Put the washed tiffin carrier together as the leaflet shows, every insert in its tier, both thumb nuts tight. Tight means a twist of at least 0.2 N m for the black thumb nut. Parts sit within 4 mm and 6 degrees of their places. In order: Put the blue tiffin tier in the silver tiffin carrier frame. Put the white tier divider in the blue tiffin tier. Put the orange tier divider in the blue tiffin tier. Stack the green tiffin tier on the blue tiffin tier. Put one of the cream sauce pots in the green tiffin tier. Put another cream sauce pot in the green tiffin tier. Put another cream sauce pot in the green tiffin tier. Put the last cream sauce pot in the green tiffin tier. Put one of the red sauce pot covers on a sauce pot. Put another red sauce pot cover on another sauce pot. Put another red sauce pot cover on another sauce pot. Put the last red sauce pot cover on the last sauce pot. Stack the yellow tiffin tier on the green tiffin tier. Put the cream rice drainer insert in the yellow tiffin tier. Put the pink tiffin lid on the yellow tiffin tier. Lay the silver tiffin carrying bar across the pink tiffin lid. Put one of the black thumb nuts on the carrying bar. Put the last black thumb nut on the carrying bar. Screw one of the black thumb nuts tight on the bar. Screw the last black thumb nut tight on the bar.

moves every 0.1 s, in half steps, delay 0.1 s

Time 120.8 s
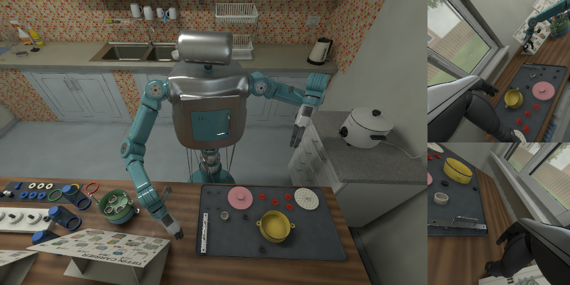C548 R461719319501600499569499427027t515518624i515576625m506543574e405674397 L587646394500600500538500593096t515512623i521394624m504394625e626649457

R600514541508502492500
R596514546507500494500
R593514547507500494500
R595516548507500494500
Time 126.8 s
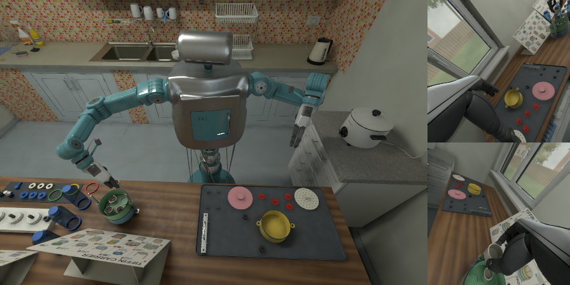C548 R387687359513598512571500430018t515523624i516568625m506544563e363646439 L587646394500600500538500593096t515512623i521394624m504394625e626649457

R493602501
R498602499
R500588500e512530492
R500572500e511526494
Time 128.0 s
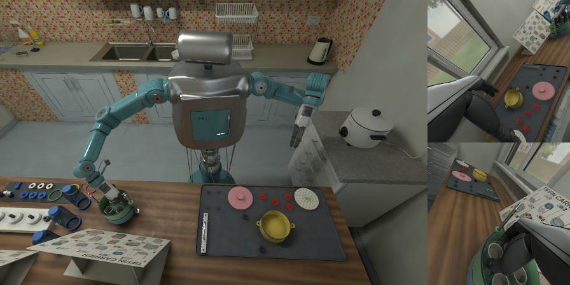C548 R385721360511599513572501430018t516524624i515568625m506544563e367657437 L587646394500600500538500593096t515512623i521394624m504394625e626649457

R501518498497500497500
R500522500
R502518501
R500510500
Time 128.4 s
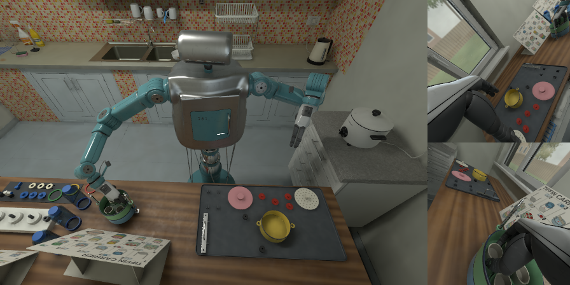C548 R386724360513598511572499430018t516524624i515568625m506544563e369660437 L587646394500600500538500593096t515512623i521394624m504394625e626649457

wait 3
Rt500505499i501494499
Rt500499500i500499500
Ri500501500
Rt500499500i500502500
Rt500499500i500502500
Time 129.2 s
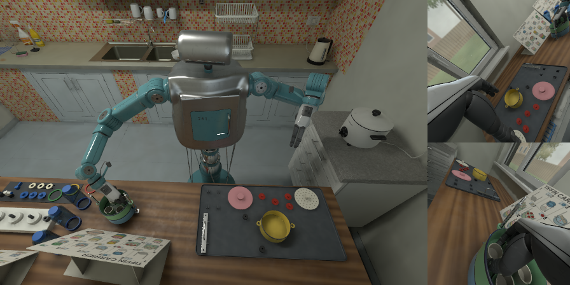C548 R386725360513599511572499430022t516521624i515572625m506544563e369660436 L587646394500600500538500593096t515512623i521394624m504394625e626649457

Rt500498500i500502500
Rt500496500i500503500
Rt500497500m500500501
Rt499498500i500502500m500499505
Rm500500506
R500488500i500501500m500500506
R502466501m500500506
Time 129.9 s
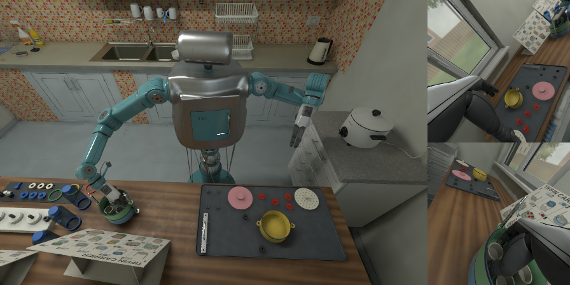C548 R386725360513599511572499430026t516518624i515575625m506544567e369660436 L587646394500600500538500593096t515512623i521394624m504394625e626649457

R500440509
R500420520m500500503
R500424544
R503446573
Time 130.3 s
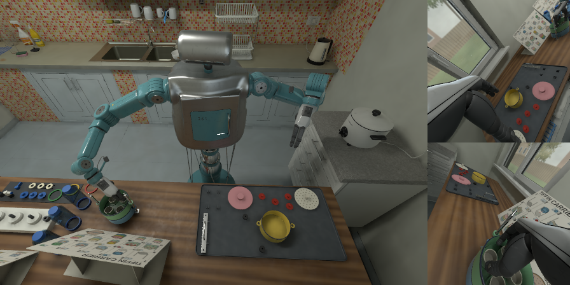C548 R386711362512599511572499430026t516518624i515575625m506544573e364652443 L587646394500600500538500593096t515512623i521394624m504394625e626649457

R515474590500500500500
R541498586
R571512562497500501500
R592520529497498501500
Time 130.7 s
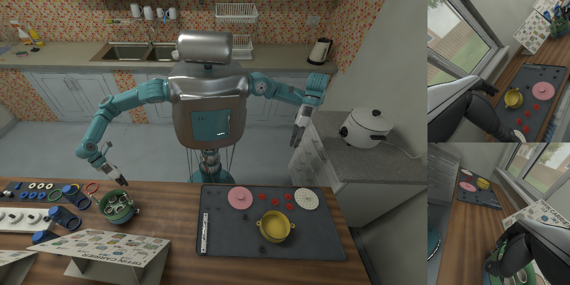C548 R389707378512599510572499430026t516518624i515575625m506544574e366654458 L587646394500600500538500593096t515512623i521394624m504394625e626649457

R602522505497498501500
R607524494497498501500
R607522490497498501500
R607522490497498503500
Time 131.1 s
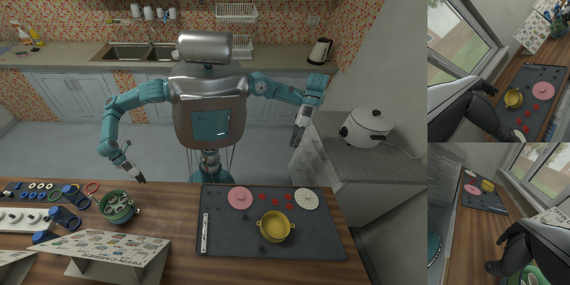C548 R410711381510599509572498431026t516518624i515575625m506544574e368657460 L587646394500600500538500593096t515512623i521394624m504394625e626649457

R607522490495498502500
R605522489
R605522489496498500500
R606524487
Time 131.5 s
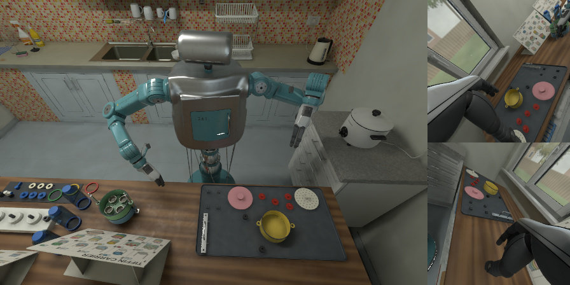C548 R435716379508599506573498432026t516518624i515575625m506544574e372666448 L587646394500600500538500593096t515512623i521394624m504394625e626649457

R608524488497498503500
R608522488497498503500e582588466
R607520490495498502500
R607520490
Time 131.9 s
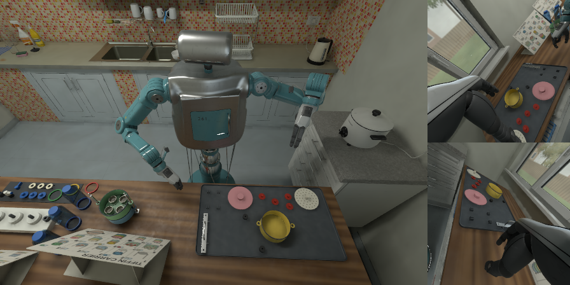C548 R457721376506600504574498433026t516518624i515575625m506544574e388684440 L587646394500600500538500593096t515512623i521394624m504394625e626649457

R605522489497498503500
R605522489497498503500
R607522490495498502500
R607522490
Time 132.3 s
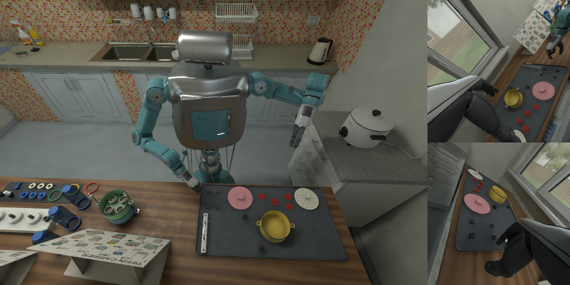C548 R477725374505600502575498434026t516518624i515575625m506544574e403692435 L587646394500600500538500593096t515512623i521394624m504394625e626649457

R604522491497498501500
R604522491497498503500
R594520491495498502500e572506470
R575514493e544498465
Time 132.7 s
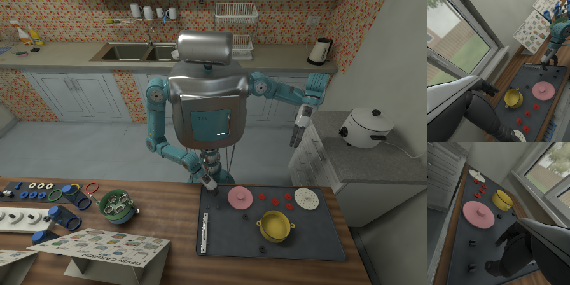C548 R499730372503600500576498435026t516518624i515575625m506544574e422697430 L587646394500600500538500593096t515512623i521394624m504394625e626649457

R546510494e522494470
R519504497e508496486
Re502500496
R499500502500500500500
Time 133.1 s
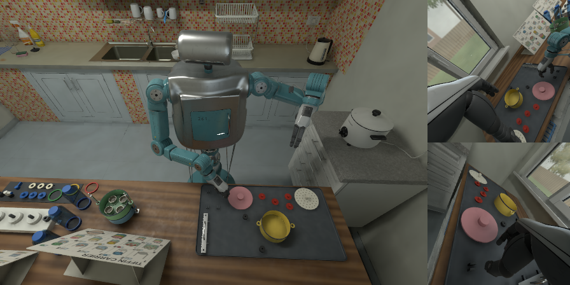C548 R510732371502600498576497435026t516518624i515575625m506544574e429697424 L587646394500600500538500593096t515512623i521394624m504394625e626649457

hold
R500500500 B500501501
B502508504
B505521509
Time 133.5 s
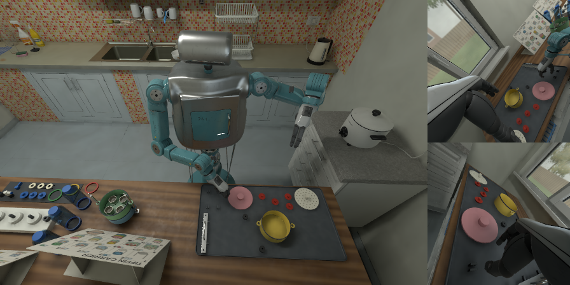C548 R510732371503600498576497436026t516518624i515575625m506544574e429697424 L587646394500600500537500593096t515512623i521394624m504394625e626649457

B508536516
B511547521
B512554524
B512556525
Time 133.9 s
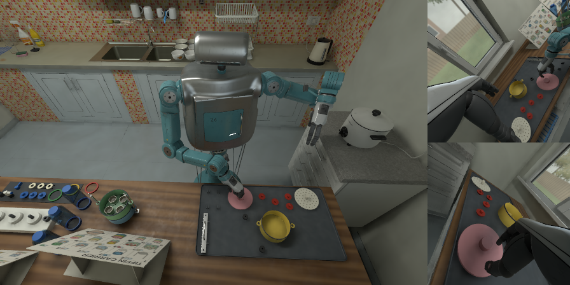C548 R532732370503600498580497440026t516518624i515575625m506544574e445697420 L608646397500600500533500595096t515512623i521394624m504394625e641649461

B512553524
B510545521
B508534516
B505521510
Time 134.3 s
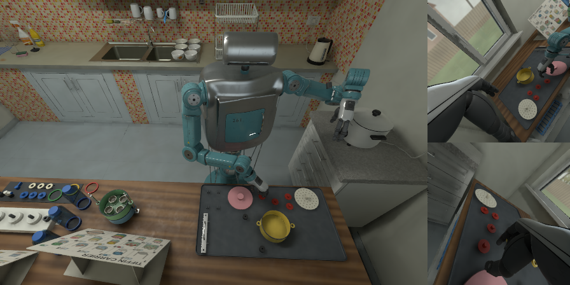C548 R561732371502600498584497445026t516518624i515575625m506544574e472697415 L636647403500600500526500597096t515512623i521394624m504394625e664649470

hold
hold
hold
hold
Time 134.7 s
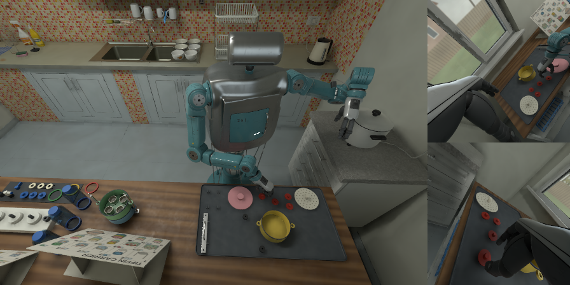C548 R565732371503600498584497446026t516518624i515575625m506544574e478697413 L639646405500600500525500597096t515512623i521394624m504394625e669649472

hold
hold
hold
hold
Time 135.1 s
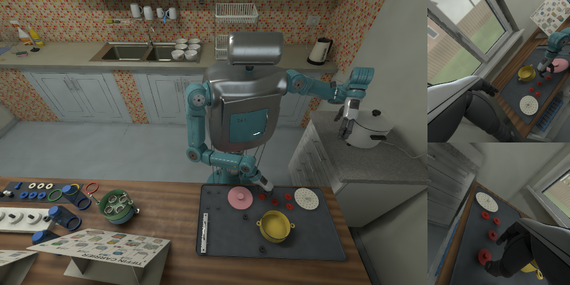C548 R565732372503600498584497446026t516518624i515575625m506544574e478697414 L639646405500600500525500597096t515512623i521394624m504394625e669649472

hold
R502502501t499503500i500496500
R500506500t499509500i500490500e494496489
R500508500t500511500i501488500e490494483
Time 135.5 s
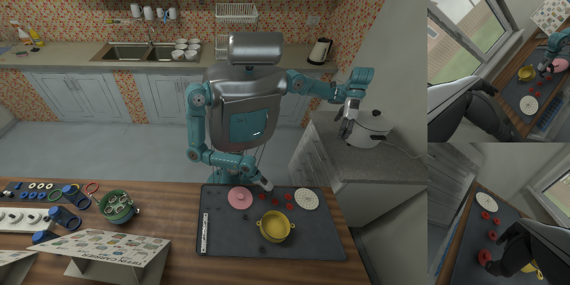C548 R565733372503600498584497446021t515522624i515571625m506544574e478697413 L639646405500600500525500597096t515512623i521394624m504394625e669649472

R500508500t501503499i501496499e491494485
R502508501t501515496i502485495m500500498e496498494
R502508501t500502500i500498500m500500501
R502512501m500500501
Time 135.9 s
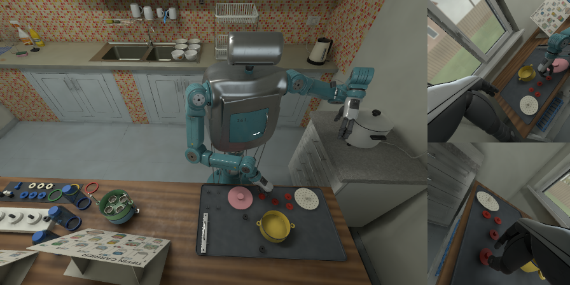C548 R566734372503600498584497446002t516534622i516558623m506544573e477696411 L639646405500600500525500597096t515512623i521394624m504394625e669649472

R502518501i499506502
R502524501t501512497i502488496m500500498
R502526501t500500501i500500501m500499500
R500518500t500507499i500494499m500500499
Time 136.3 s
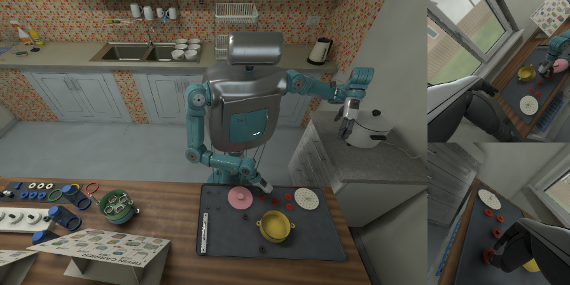C548 R566738372503600498584497446000t516536623i517557623m506544573e477696412 L639646405500600500525500597096t515512623i521394624m504394625e669649472

Rt499494502i498507502m500500501
Rt500495501i499505501
Ri499506501
Ri500502500
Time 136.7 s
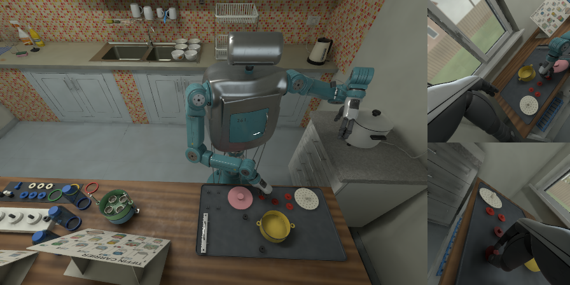C548 R566740372503600498584497446007t515531624i515562625m506544574e477696412 L639646405500600500525500597096t515512623i521394624m504394625e669649472

Rt500499500
R500500500498500499500t500506500i501495500
R500500500497500497500i500496500
Ri500495500
Rt500502499i500497499
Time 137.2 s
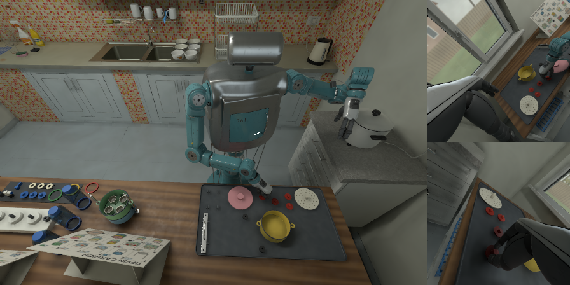C548 R566740372504600497584495446005t515533625i516561626m506544574e476697413 L639646405500600500525500597096t515512623i521394624m504394625e669649472

Rt501506498i501494498m500500498
Rt500506498i501493498m500500497
Rt500508498i501492498m500500497
Rt500508498m500500497
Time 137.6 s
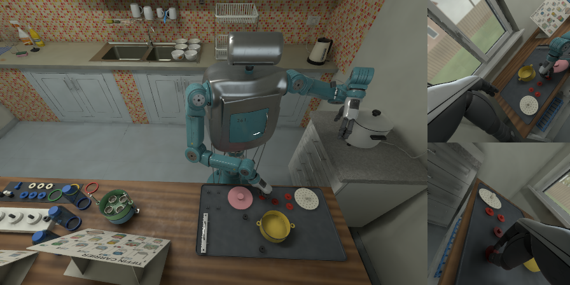C548 R566740372504600497584495446001t515535624i516559625m506544572e476697413 L639646405500600500525500597096t515512623i521394624m504394625e669649472

Rt501509497i501492497m500500497
Rm500500497
Rm500500497
R500498500
R498476499t501508498m500500497
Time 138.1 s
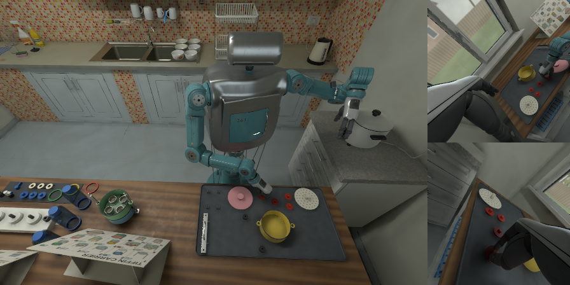C548 R566740372504600497584495446001t515535624i516558625m507544568e476697413 L639646405500600500525500597096t515512623i521394624m504394625e669649472

R490452498500504500500
R458448491500512500500m500500497
R426456485500518500500
R401470481502524501500
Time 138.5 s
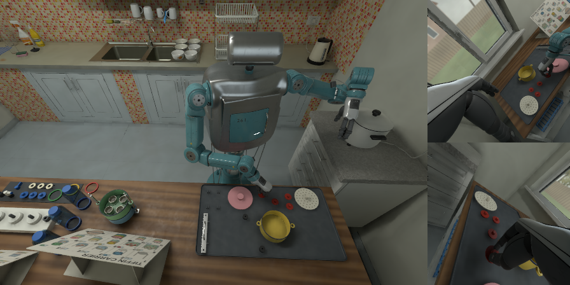C548 R563732371504600497582495443001t515535624i516558625m507544565e474696412 L639646405500600500525500597096t515512623i521394624m504394625e669649472

R393478480502526501500m500501498
R391484479500526500500
R394486478500526500500
R394486478502528501500
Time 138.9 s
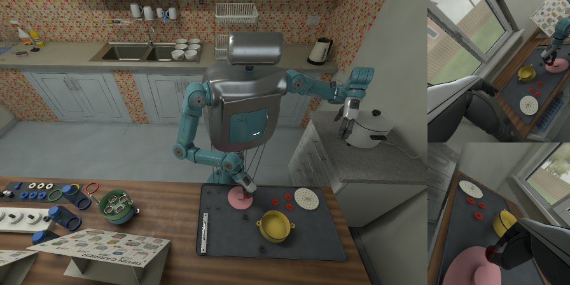C548 R541727367504600497571495430001t515535624i516558625m507545563e458694417 L639646405500600500525500597096t515512623i521394624m504394625e669649472

R392484477501528503500
R391484479501526503500
R392486481499526502500
R393486484500528500500e429454528
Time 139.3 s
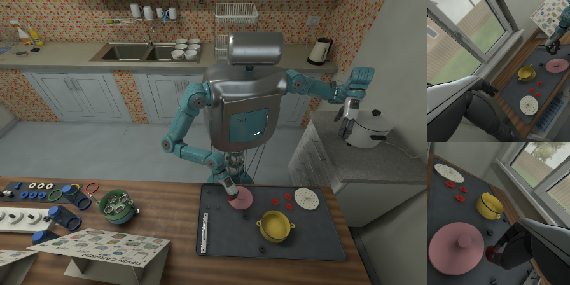C548 R518724362503600497556496417002t515535624i516558625m507545562e443688422 L639646405500600500525500597096t515512623i521394624m504394625e669649472

R393484486500528500500
R391484489501526503500
R390486491501526503500
R391486494500528500500
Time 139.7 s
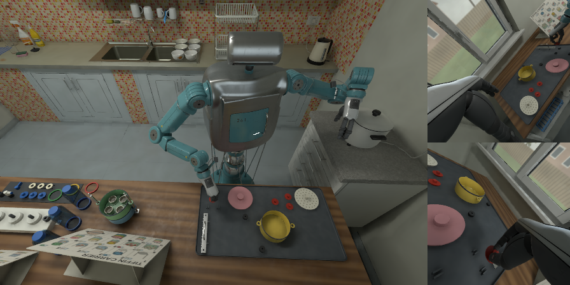C548 R496720359502600497539496408002t515535624i516558625m507545562e428678429 L639646405500600500525500597096t515512623i521394624m504394625e669649472

R390486498500528500500
R391484500499526502500
R390484502499526502500
R391486505499526502500
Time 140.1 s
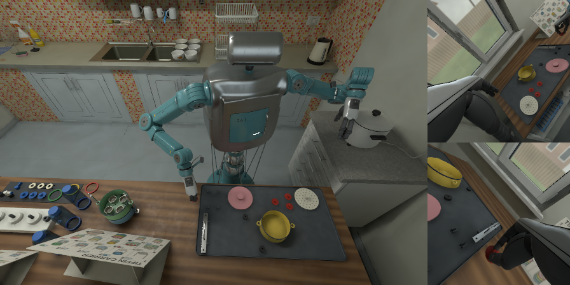C548 R470717358501600496518496402002t515535624i516558625m507545562e416663441 L639646405500600500525500597096t515512623i521394624m504394625e669649472

R389486508501528503500
R390484511501528503500
R390484511499526502500
R391484514499526502500e513496556
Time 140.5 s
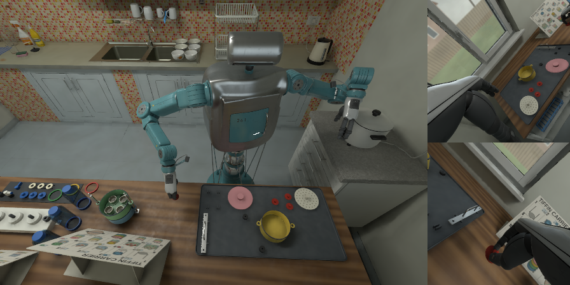C548 R450714360500600497501497400002t515535624i516558625m507545562e415658450 L639646405500600500525500597096t515512623i521394624m504394625e669649472

R390486517499526502500e529522554
R391486520499526502500e531526544
R392486518499526502500e528524532
R394486519499526502500e522520520
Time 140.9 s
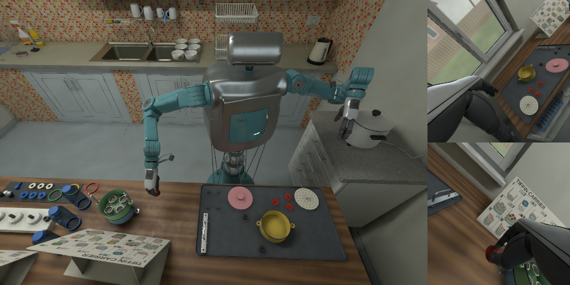C548 R427711363499600496482496402002t515535624i516558625m507545562e419660461 L639646405500600500525500597096t515512623i521394624m504394625e669649472

R393486521500526500500e511510514
R392486518500526500500e500498504
R393486510499526502500e491490492
R400486485499524502500
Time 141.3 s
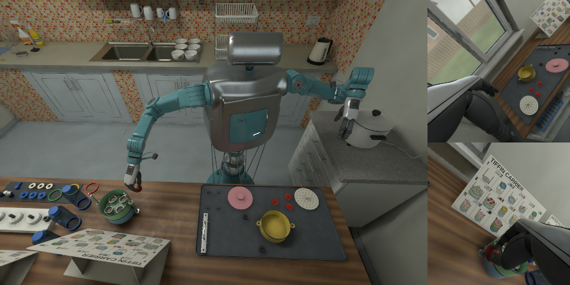C548 R404708367499600496464496407002t515535624i516558625m507545562e422662464 L639646405500600500525500597096t515512623i521394624m504394625e669649472

R414488456499520502500
R447492422499512502500
R479502403
R497522418
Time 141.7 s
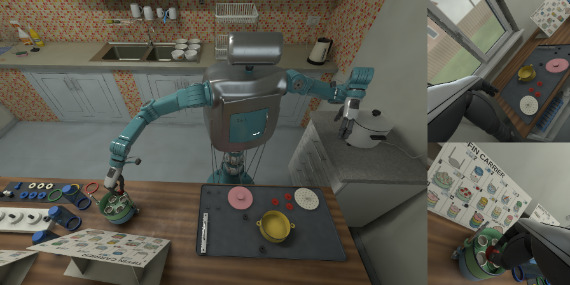C548 R387706359498600496452495413002t515535624i516558625m507545562e417660453 L639646405500600500525500597096t515512623i521394624m504394625e669649472

R501544448
R501554477
R503548493
R503528499t502509497e502504496
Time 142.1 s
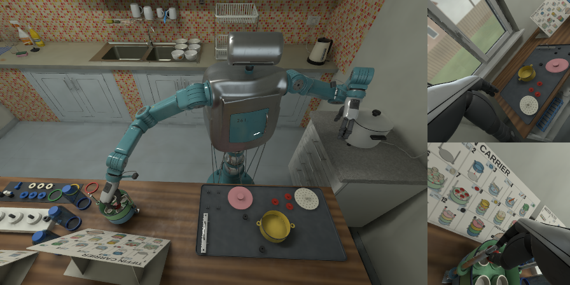C548 R386713347498600496451495413001t515535624i516558625m507545562e415661441 L639646405500600500525500597096t515512623i521394624m504394625e669649472

R502510501500502500500
hold
R500500500
hold
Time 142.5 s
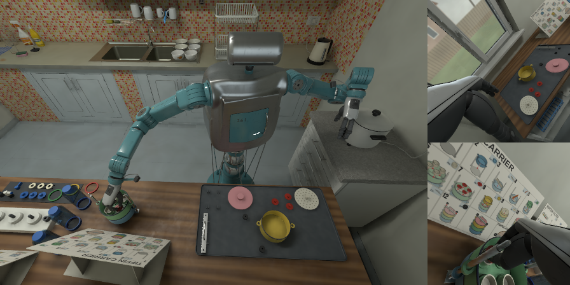C548 R386717347497600496451495413001t516536624i516558625m507545562e415661441 L639646405500600500525500597096t515512623i521394624m504394625e669649472

R498504499501500498500
R499510497505500493500
R497516497507500494500
R497516497
